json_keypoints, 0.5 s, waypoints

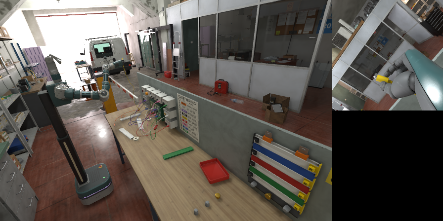R 714 56 1533, 68 73 8, 73 -68 9, 2, tips 16 35 124, 16 60 126, 7 45 64, -10 43 56, -22 42 51. Base. Camera 186 -1813 1763, 43 79 -44, 85 -52 -11
{"arm": {"points": [632.6, -32.1, 1522.9, 705.6, 63.4, 1532.0, 721.8, 48.2, 1533.9], "thumb": [15.5, 35.1, 124.0], "index": [15.7, 59.8, 126.0], "middle": [6.8, 44.8, 63.6], "ring": [-10.3, 42.9, 56.3], "little": [-22.1, 41.9, 51.3]}, "base": [0.0, 0.0, 0.000]}

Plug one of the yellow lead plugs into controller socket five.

{"arm": {"points": [569.1, -32.5, 1449.1, 648.2, 58.3, 1444.6, 662.4, 43.7, 1446.2], "thumb": [17.6, 50.3, 118.9], "index": [17.6, 45.6, 120.8], "middle": [6.8, 44.8, 62.6], "ring": [-10.3, 42.9, 55.3], "little": [-21.3, 42.1, 51.1]}, "base": [0.0, -0.2, 0.000]}
